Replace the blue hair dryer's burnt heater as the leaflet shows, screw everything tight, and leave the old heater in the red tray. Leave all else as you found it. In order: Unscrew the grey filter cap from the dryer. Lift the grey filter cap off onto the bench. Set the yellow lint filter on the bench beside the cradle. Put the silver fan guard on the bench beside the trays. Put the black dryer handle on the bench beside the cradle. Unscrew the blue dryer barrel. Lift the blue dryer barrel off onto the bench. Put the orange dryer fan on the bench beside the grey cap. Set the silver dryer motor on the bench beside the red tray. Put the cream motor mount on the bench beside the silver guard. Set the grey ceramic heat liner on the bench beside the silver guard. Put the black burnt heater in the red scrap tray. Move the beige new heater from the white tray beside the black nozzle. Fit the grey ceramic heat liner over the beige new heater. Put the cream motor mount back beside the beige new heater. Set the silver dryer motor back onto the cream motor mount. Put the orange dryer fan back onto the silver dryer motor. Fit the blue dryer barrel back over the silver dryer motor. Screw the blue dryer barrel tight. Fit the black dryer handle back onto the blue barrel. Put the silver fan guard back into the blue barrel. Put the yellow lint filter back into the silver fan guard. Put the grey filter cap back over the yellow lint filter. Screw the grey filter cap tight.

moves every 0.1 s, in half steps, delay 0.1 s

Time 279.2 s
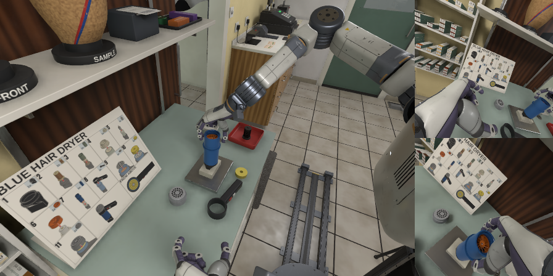C540 R508626398500600500402500517065t515507624i524587625m506587626r490540566l479539560e593541436 L501614298509550586599500490052t515499624i515408625m506457575r490460566l478461559e571585189

R497502502500428500500
R497500502500436500500e511518512
R497498502500440500500e518558526
R500500503500438500500e520592532
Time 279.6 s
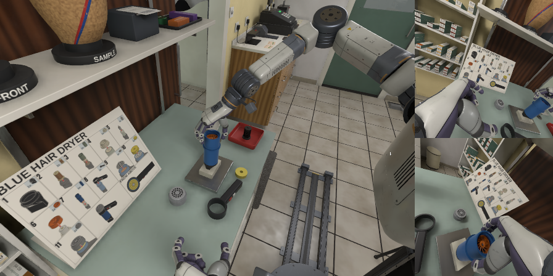C540 R508626398500600500404501471065t515507624i524587625m506587626r490540566l479539560e597541439 L501614298509550586599500490052t515499624i515408625m506457575r490460566l478461559e572585189

R500500503498432501500e516612526
R501502502498424501500e503614510 Le500500500
R501502502500416500500e481604491
R500500500501404502500
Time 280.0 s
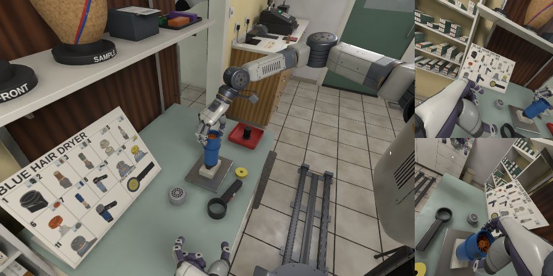C540 R508626398500600500427500431065t515507624i524587625m506587626r490540566l479539560e600560444 L501614298509550586599500490052t515499624i515408625m506457575r490460566l478461559e572585189

R499500498501394502500
R499500498500390500500
R499500498500392500500
R499500498500412500500
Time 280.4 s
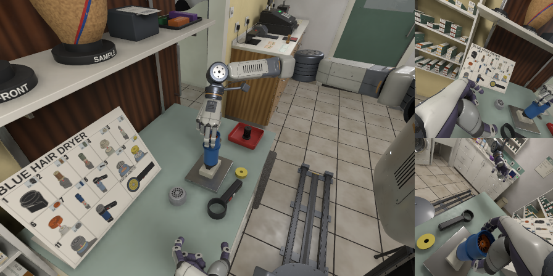C540 R508626398500600500487500401065t515507624i524587625m506587626r490540566l479539560e589572436 L501614298509550586599500490052t515499624i515408625m506457575r490460566l478461559e571585189

R499498498500434500500t500507500i500493500m500493500e441490444
R500498500503462500500t500512500i500488500m500488500
R500498500503484500500t500512500i500488500m500488500
R501500502t499500500i500497500m500500499
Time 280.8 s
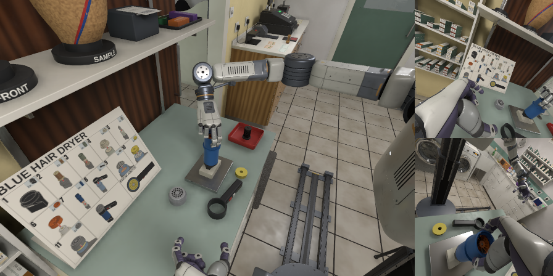C540 R508626398500600499526499403053t515512625i524580626m506580626r490540566l479539560e578571426 L501614298509550586599500490052t515499624i515408625m506457575r490460566l478461559e572585189

Rt501521497i498492499m500492497r500500498l500500499
Rt503541489i498483497m500483494r500500497l500500497
R500500500500506500500t505552481i497476494m499476492
R500500500500526500500i498475494r500500497l501500497
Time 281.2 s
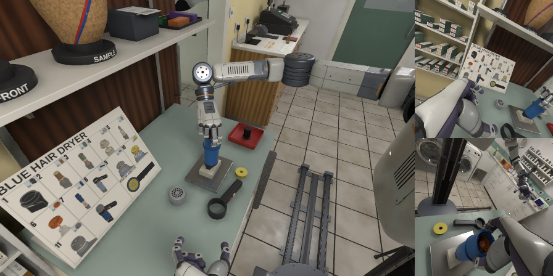C540 R508626398500600500526500403050t515514624i524579626m506579625r490540564l479539558e578571425 L501614298509550586599500490052t515499624i515408625m506457575r490460566l478461559e571585189

R500500500500554500500t506551480i497472493m499472491r500500497l501501498
R501500502500582500500l501501498e571500565
R501502502500602500500r500500497l500500498
R501502502500612500500
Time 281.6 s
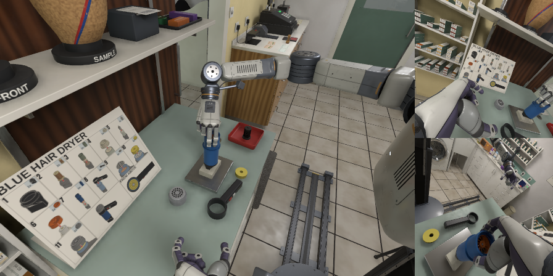C540 R508626398500600500487500401049t514515625i524579626m505579625r490540561l479540555e585572432 L501614298509550586599500490052t515499624i515408625m506457575r490460566l478461559e571585189

R500500500500612500500r500501497l500500498e578460555
R500500500500602500500
R500502500500590503500t507549481m501473491r500501498l500501498e536442523
R500502500500582503500
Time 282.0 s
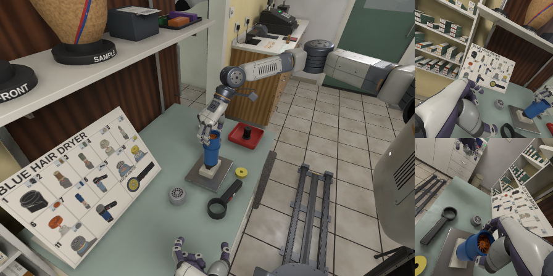C540 R508626398501600500427501432049t514515625i524579626m505579625r490541558l479540553e599566443 L501614298509550586599500490052t515499624i515408625m506457575r490460566l478461559e571585189

R500500500500576500500t506548481i497474493m500474491r499501499e506440501
R500502500499572498500
R500502500499572498500t506547483m499475492l500501499e489464491
R500502500500578500500t506548482r500501499
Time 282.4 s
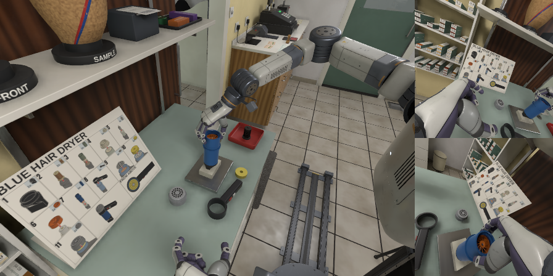C540 R508626398500600500403500475049t514514624i525578625m506579625r490542557l478541552e601556444 L501614298509550586599500490052t515499624i515408625m506457575r490460566l478461559e571585189

R500500500500588500500
R500500500500600500500e452500470
R498502501500610500500
R498502501500616500500e426502447
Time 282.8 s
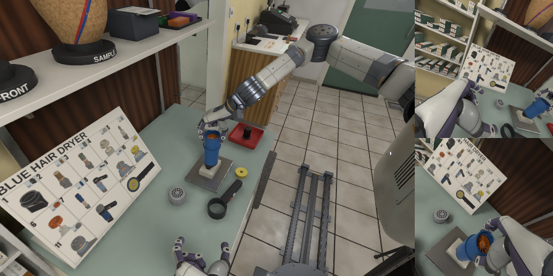C540 R508626398500600500406500534049t514514624i525578625m506579625r490542556l478542551e596554441 L501614298509550586599500490052t515499624i515408625m506457575r490460566l478461559e571585189

R499502498500614500500
R500500500500608497500e425510435
R500500500500592497500
R500500500500570497500t507549481m499474491r500501500
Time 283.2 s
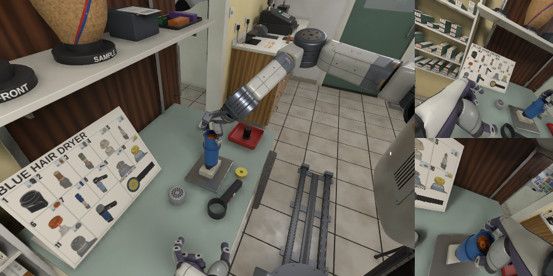C540 R508626398500600500452500588049t514514624i525578625m506579625r490542556l478542551e583555431 L501614298509550586599500490052t515499624i515408625m506457575r490460566l478461559e571585189

R502500499500538500500
R502500499
R501500502500502500500
R500500500
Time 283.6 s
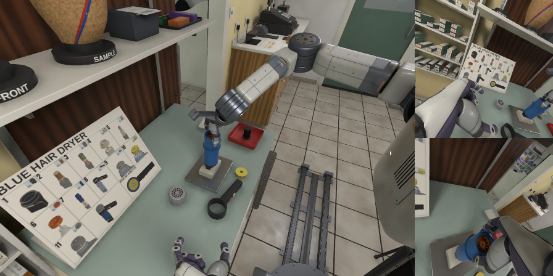C540 R508626398500600500474500597049t516514624i524579625m505579625r490543556l478542551e577557425 L501614298509550586599500490052t515499624i515408625m506457575r490460566l478461559e571585189

hold
hold
R500500500500506500500
R500500500500514500500
R500500500500522500500
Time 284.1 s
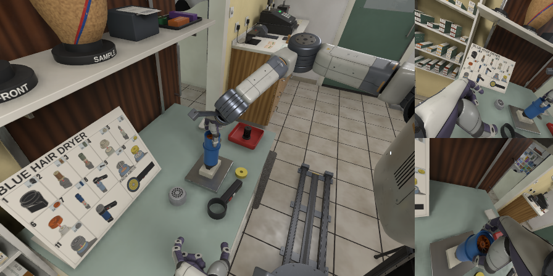C540 R508626398500600500475500597049t516514624i524579625m505578625r490543556l478542551e577557425 L501614298509550586599500490052t515499624i515408625m506457575r490460566l478461559e571585189

R500500500500524500500e485498482
R500500500500524500500
R500500500500524500500
R500500500500524500500
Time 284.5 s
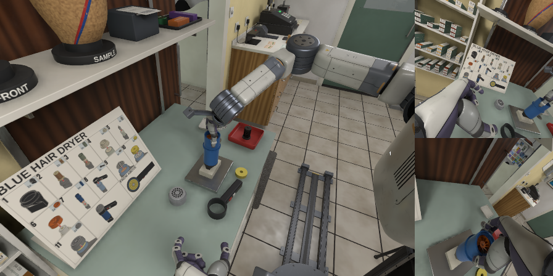C540 R508626398500600500489500599049t516514624i524578625m505579625r490543556l478542551e575558422 L501614298509550586599500490052t515499624i515408625m506457575r490460566l478461559e571585189

R501500502500524500500
R501500502500524500500
R502500499500526500500t506549482m500475492
R502500499500526500500
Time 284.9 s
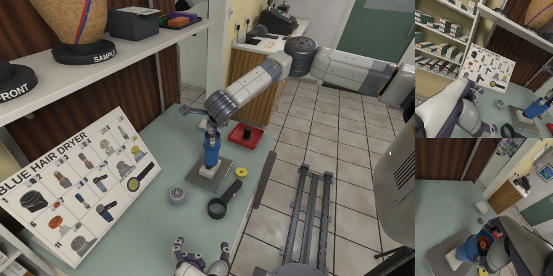C540 R508626398500600500504500600049t514514624i525578625m505579625r490543556l478542551e573559420 L501614298509550586599500490052t515499624i515408625m506457575r490460566l478461559e571585189

R500500500500526500500
R501500502500524500500t511547483i496476494m500475492
R503500500500524500500t512546484m500475492
R503500500500526500500t513545485i496477495
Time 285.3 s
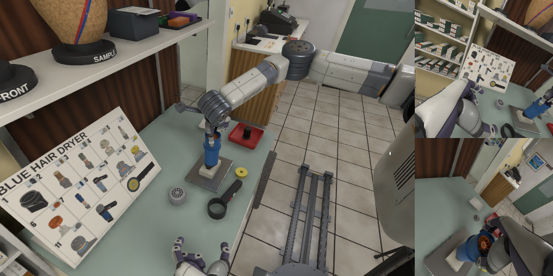C540 R508626398500600500520500598049t509515624i525577625m506580626r490543556l478542551e571561417 L501614298509550586599500490052t515499624i515408625m506457575r490460566l478461559e571585189

R502500499500526500500t513544486m499476493
R500500500500522500500e490500483
R500500500500516500500t515543486i496478495m498477493
R500500500500512500500
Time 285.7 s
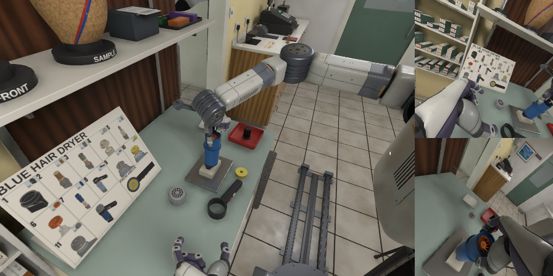C540 R508626398500600500534500594049t509514624i525577625m508580626r490543556l478542551e569562415 L501614298509550586599500490052t515499624i515408625m506457575r490460566l478461559e571585189

R502500499500512500500t516543486e493496490
R502500499500512500500
R500500500500512500500e496488491
R500500500500512500500t515544485
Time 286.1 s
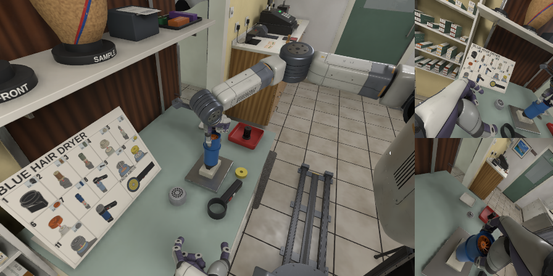C540 R508626398500600501539500592050t512514624i525578625m507579626r490543556l478542551e568561413 L501614298509550586599500490052t515499624i515408625m506457575r490460566l478461559e571585189

R500500500500512500500
R500500500500512500500t515545484i496477494m498476492
R502500499498512501500
R502500499500512500500
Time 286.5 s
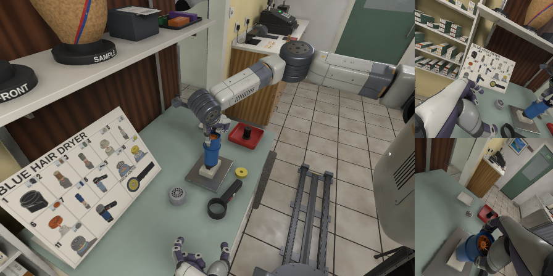C540 R508626398500600501544500590050t512514624i525578625m507579626r490543556l478542551e568560412 L501614298509550586599500490052t515499624i515408625m506457575r490460566l478461559e571585189

R500500500500500500500
Rt518546484
hold
hold
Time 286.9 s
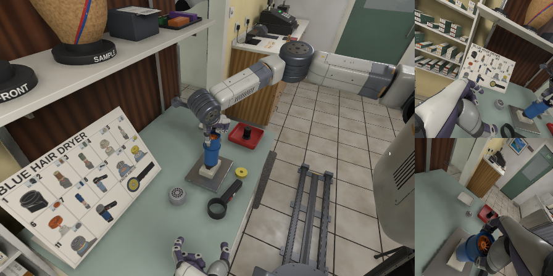C540 R508626398500600500543500590050t512514624i525577625m506579626r490543556l478542551e568560412 L501614298509550586599500490052t515499624i515408625m506457575r490460566l478461559e571585189

hold
Rt516541488i496479496m499479494
Rt508520497i498490499m500490498
R502498499t500499500i500501500m500501500
Rt500498500i500503500m500502500
Rt501496500i500505500m499504500
Rt503488499i499512500m500512500r500499502l500499501
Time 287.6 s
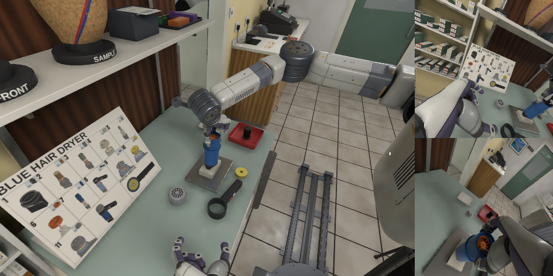C540 R508626398500600500544500590054t511511624i525579626m507581626r490543556l478542551e568560412 L501614298509550586599500490052t515499624i515408625m506457575r490460566l478461559e571585189

R500500500t503490499i499511499m500512499r500500504l501498505
Rt503496500i499505500m500505500r500499504l500499504
Rt502502501i500499500m500498500r500498506l501498504
Ri500497500m500496500r500498505l501498503
